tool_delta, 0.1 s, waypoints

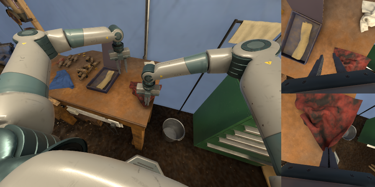R 43 553 373, 0 100 1, 99 0 -14, 3. L -133 457 598, 1 100 4, 96 -2 28, 40. Base. Head 18 50. Camera 641, 0 77 64, 100 0 0

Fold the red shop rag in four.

R456494502500499500502 L519530505498504514500 B500499500 E497500
